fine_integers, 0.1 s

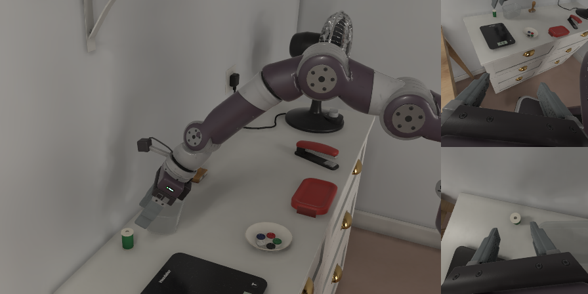R 609 -526 99, 51 -19 -84, -36 -93 -1, 60. L 326 31 226, 17 -76 -63, -98 -19 -3, 94. Camera 818 390 733, -34 -82 -45, -93 36 4
60918,-52650,9907,28683,-5427,8608,6000,32561,3095,22648,18760,-15719,9190,9400

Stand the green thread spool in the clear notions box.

61447,-52836,9063,28624,-5405,8693,4300,32566,3095,22638,18751,-15717,9207,9400
